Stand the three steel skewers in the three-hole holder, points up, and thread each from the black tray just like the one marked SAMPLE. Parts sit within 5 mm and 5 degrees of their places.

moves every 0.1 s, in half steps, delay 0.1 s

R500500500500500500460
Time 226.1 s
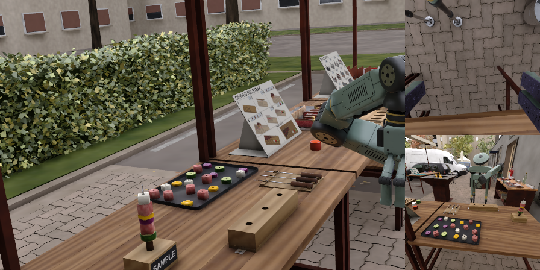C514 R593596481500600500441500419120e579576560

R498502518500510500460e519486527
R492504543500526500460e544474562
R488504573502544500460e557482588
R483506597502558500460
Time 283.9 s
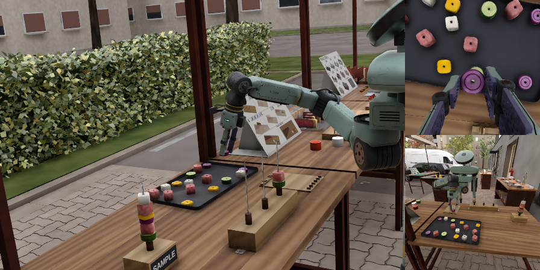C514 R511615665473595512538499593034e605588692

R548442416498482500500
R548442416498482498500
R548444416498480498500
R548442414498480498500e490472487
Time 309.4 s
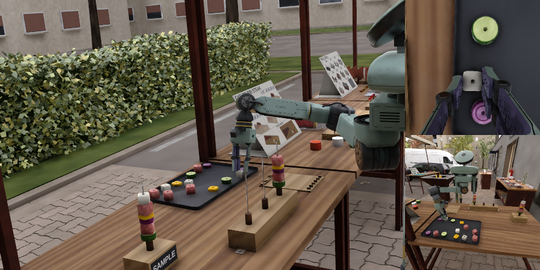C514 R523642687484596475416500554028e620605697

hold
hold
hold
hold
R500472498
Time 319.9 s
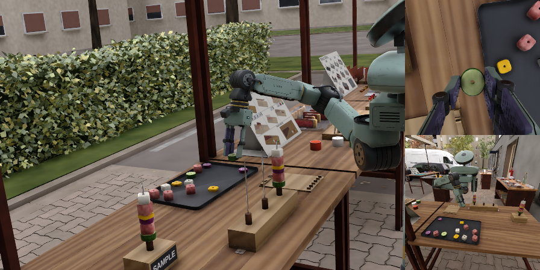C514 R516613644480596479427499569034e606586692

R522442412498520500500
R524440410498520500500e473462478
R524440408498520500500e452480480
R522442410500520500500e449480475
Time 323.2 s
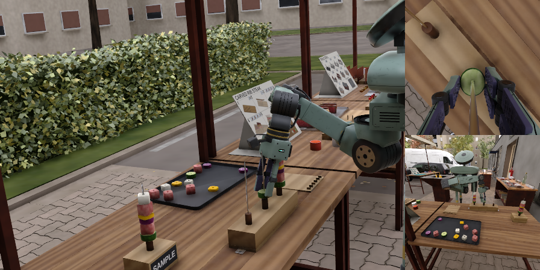C514 R534624578472596491469500595036e568579671

hold
hold
hold
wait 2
R500472500
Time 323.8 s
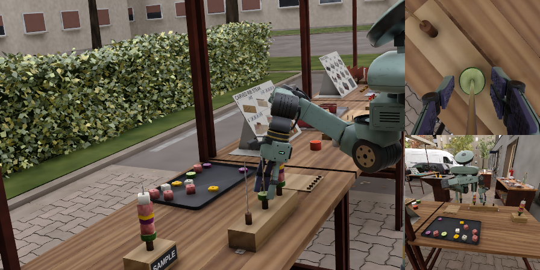C514 R534625578472596491469500595052e568580671

R498442500
R500412500
R500396500e504464482
R500388500e503460478
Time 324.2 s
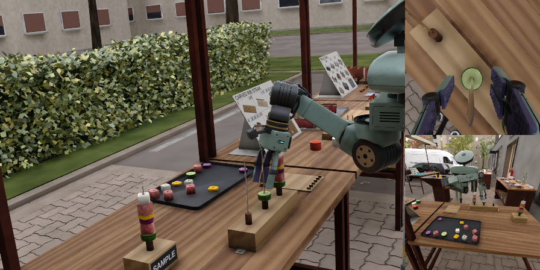C514 R534611578472596491469500595052e570574669

R496388501e505458476
R482396512e509462479
R466410528500502500492e508476487
R443446549
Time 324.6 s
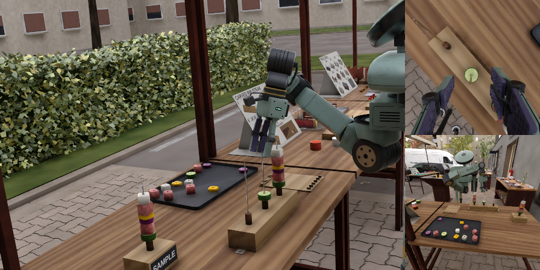C514 R533591579472596491468500595052e571567665

R423478566500502500500
R411504575502504500500
R413518575
R416530574502504502500
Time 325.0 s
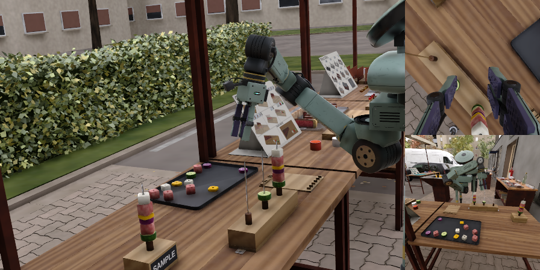C514 R516585593473596491470500596044e571570668

R418542570500504502500e491544521
R420556568
R425564565500504500500
R427564563
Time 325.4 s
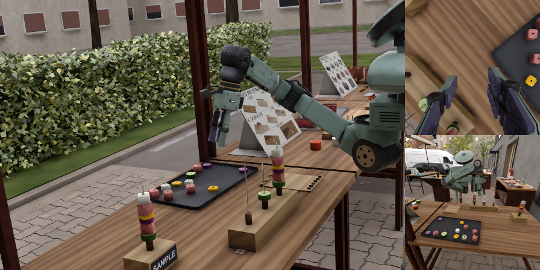C514 R500594607473596491472501596044e569579672

R427564563502504502500
R427566563502504502500
R429566561
R427568563500504502500
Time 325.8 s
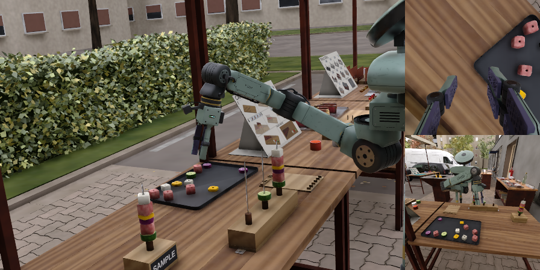C514 R485607619472596492475500597044e567587673

R427566561
R427566563502504502500
R429564561
R430564559502504502500
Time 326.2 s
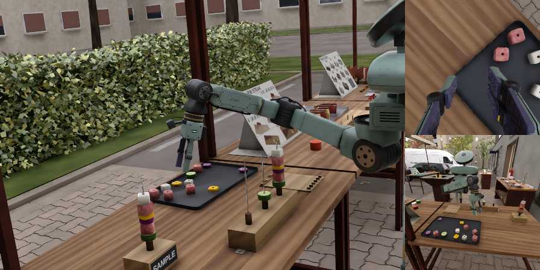C514 R472618631472596493476501597044e565592673

R436558554
R450546542
R468532528
R482516514502502502500
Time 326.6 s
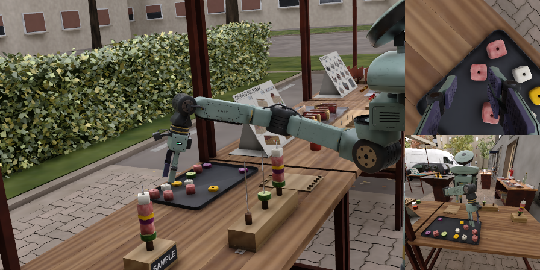C514 R459630642472596493478500598044e559598669

hold
hold
R500500498500500500500
hold
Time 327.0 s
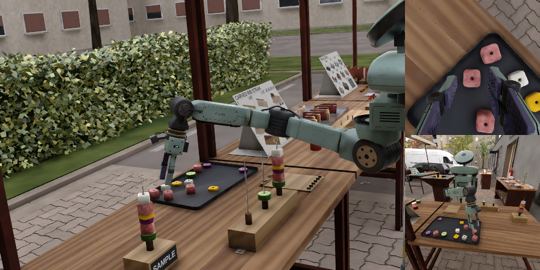C514 R457632643471596494479500598044e559598669

hold
R500518500
R500538500500502500500e499526506
R500552500
R500550500
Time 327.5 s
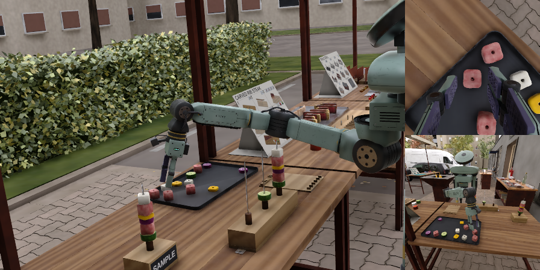C514 R457635643471596494479500598044e559600670

R502540500
R502526500500502500500
R500514498
hold
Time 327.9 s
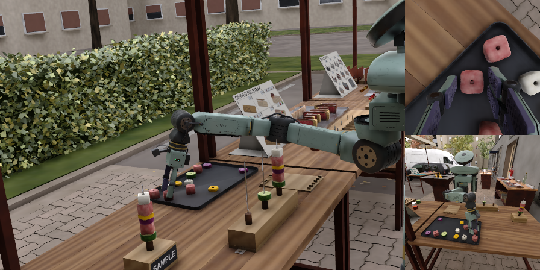C514 R458644643471596494481500598044e560605671

hold
R500500500500500500460
R500500500500500500460
R500500500500500500460
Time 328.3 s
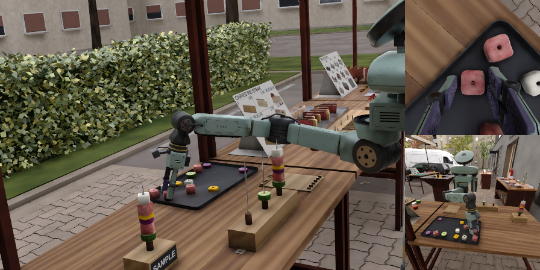C514 R458644643471596494481500598042e560605671

R500500500500500500461
hold
hold
hold
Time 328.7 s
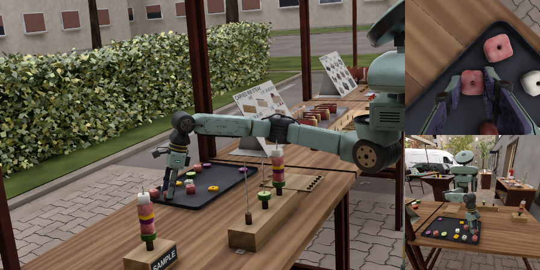C514 R458644643471596494481500598030e560605671

hold
hold
hold
hold
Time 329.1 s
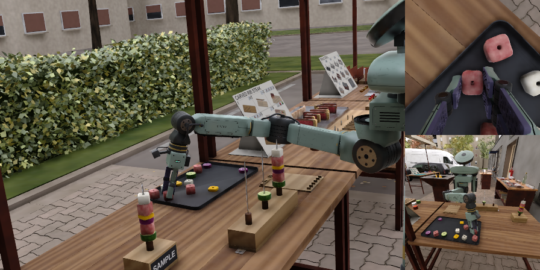C514 R458644643471596494481500598029e560605671

R502474500
R506446497500498500500
R520420483500492500500
R534414468500488500500
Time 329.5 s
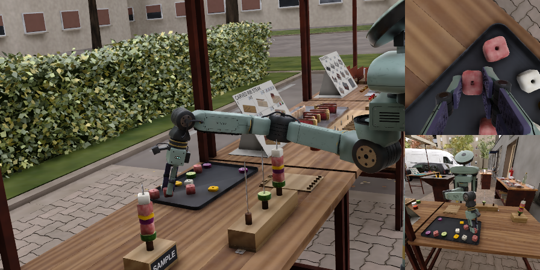C514 R458639643471596494480500598028e560603671

R552420454500482500500
R566430444500478498500
R570440441500476498500
R571442439498476498500
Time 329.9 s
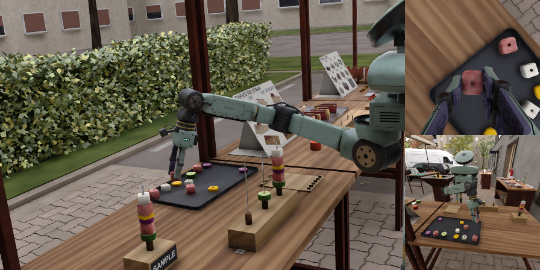C514 R468623634472596491469499595027e563595673

R571442439498476498500e517482508
R571440437498476498500e512482504
R571442439500476498500e510480501
R573440437500476498500
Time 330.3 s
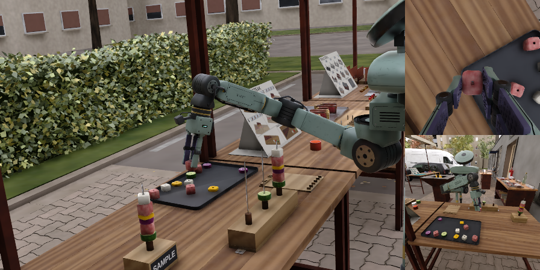C514 R484609620474596486451500587027e568589675

R573440437498476498500
R571440437498474498500
R571442439498474500500
R573440437500474500500
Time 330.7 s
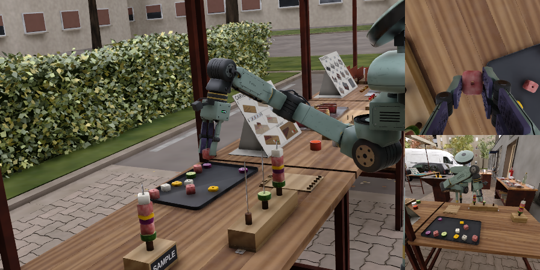C514 R499597607477596482437500578027e569583673

R575440437500476498500
R573446437500476498500
R575456433498476498500
R578468430498476498500e487484478
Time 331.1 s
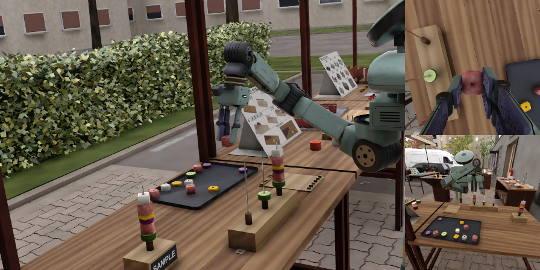C514 R513586596480596479426499567027e569578670

R578482430498476498500e485490480
R571498439500480500500e486494484
R557506451500484500500
R536506469498490498500
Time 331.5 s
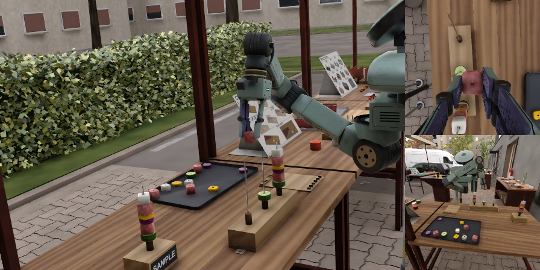C514 R528582583483596476416499555027e566575666

R518504484498494498500
hold
hold
hold
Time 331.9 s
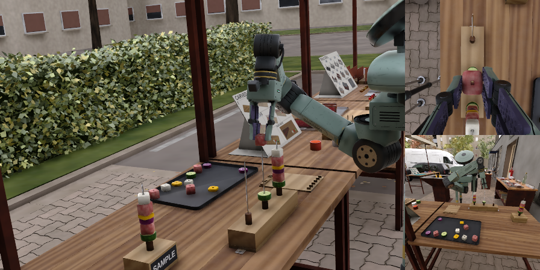C514 R533583578485596475414500550027e565575665

R498512500500500500505
R500524500
R500530500
R500532500
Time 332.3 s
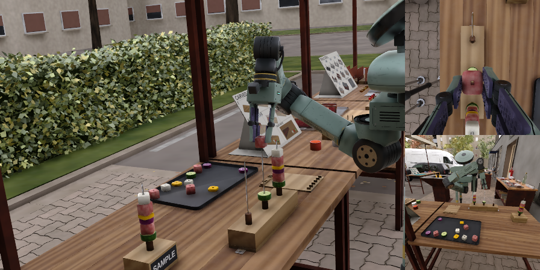C514 R533586578485596475414500550028e565577667

R500550500
R500570502
R500584500
R500588500
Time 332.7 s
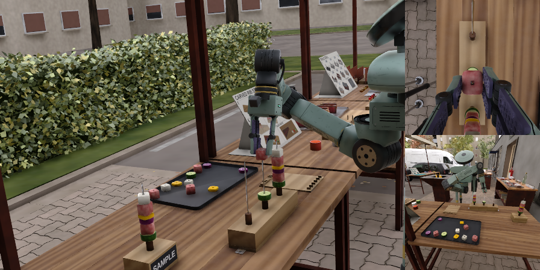C514 R533596578485596475414500550028e565581669

R500588500
R500580502e500548516
R500562500
R500542500500500500516
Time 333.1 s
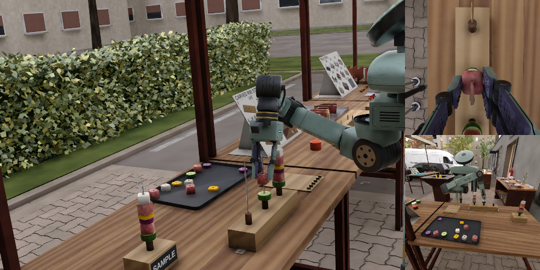C514 R533614578485596475414500550028e565591673

R500520500
hold
hold
hold
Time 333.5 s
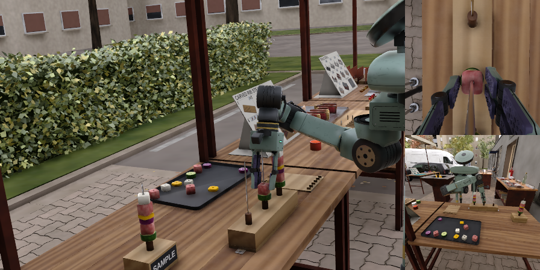C514 R533620578485596475414500550040e565595674

hold
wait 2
R500474500
R500442500
R500412500
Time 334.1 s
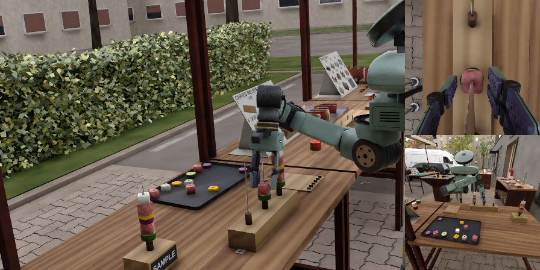C514 R533618578485596475414500550044e565594674

R500396500
R500386502
R498390512500500500504e503448476
R498414544e514474500
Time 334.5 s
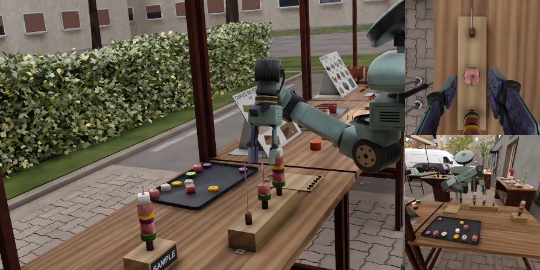C514 R533595579485596475414500550044e566580669

R496444578e544486530
R492474604e566500553
R493496614e581506561
R493512614e583514559
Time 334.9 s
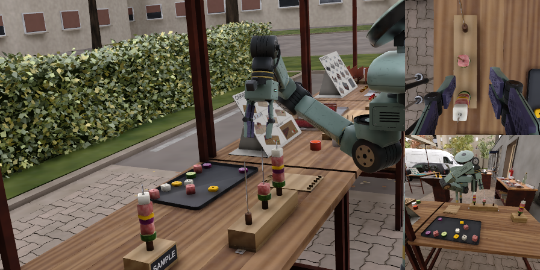C514 R532584595485596475414500550048e577579677

R493524614e592510555
R493536610500498500500e593510547
R494542604e584516539
R494550604e578520533
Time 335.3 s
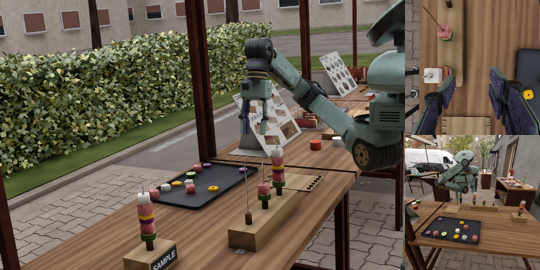C514 R531590618485595474413500549048e596582688

R493552602e569520525
R494554604502500500500e568518521
R495552600502498500500e560516516
R494554604e552522515
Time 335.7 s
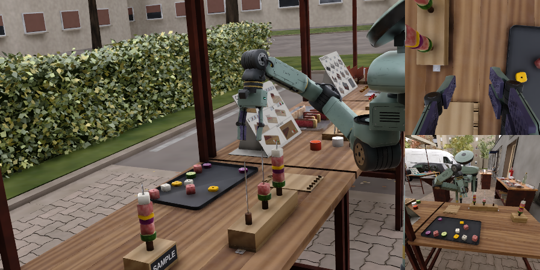C514 R530599637486595474413500549048e606586692

R494554604e551516511
R495554602e541514507
R495554600e529524508
R493554602
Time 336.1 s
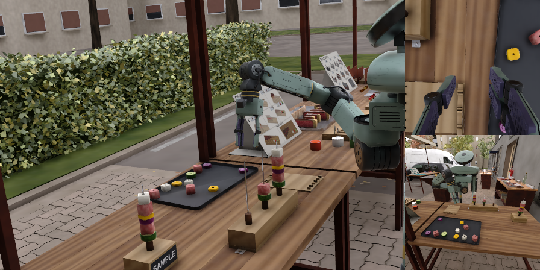C514 R528612660486596474412500548048e618591695

R495554602502498500500
R495552600
R495552600
R493552598
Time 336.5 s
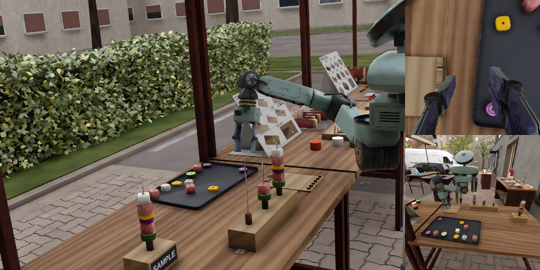C514 R527623682486596474412500547048e619599696

R494546588
R495534566502500500500
R496524546
R497512522
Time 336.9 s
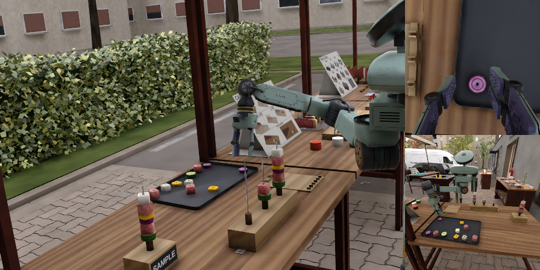C514 R526631697486596474412500547048e618602697

hold
hold
hold
R498518500
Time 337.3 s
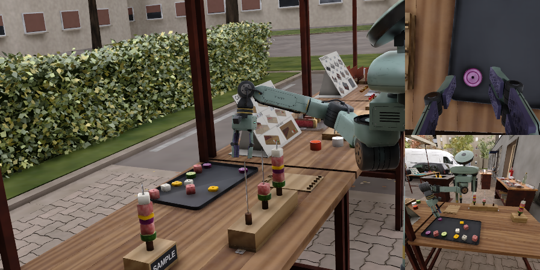C514 R526633700486596474412500547048e618603697

R498536500
R500550500
R500548500
R500538500
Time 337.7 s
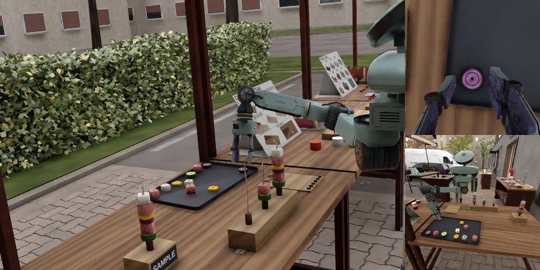C514 R526639700486596474412500547048e619606697

R500528500
R502514500
hold
R500500500
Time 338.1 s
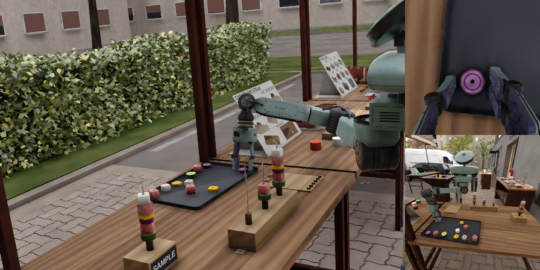C514 R526645700486596474412500547048e620609697

R498500500500500500460
R498500500500500500460
R500500500500500500460
R500498500500500500460
